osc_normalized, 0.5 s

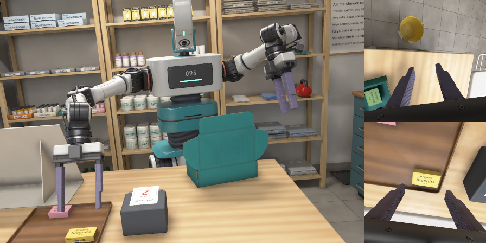R 674 -490 90, 42 -10 -90, 24 97 0, 89. L 607 189 265, 41 0 -91, 91 0 41, 46. Base. Camera 1543 -413 497, -94 24 -23, 26 96 -7

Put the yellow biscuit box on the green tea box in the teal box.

[0.115, -0.033, -0.301, 0.000, 0.000, 0.000, -0.45, 0.000, 0.000, 0.000, 0.000, 0.000, 0.000, 0.28, 0.000, 0.000, 0.000]
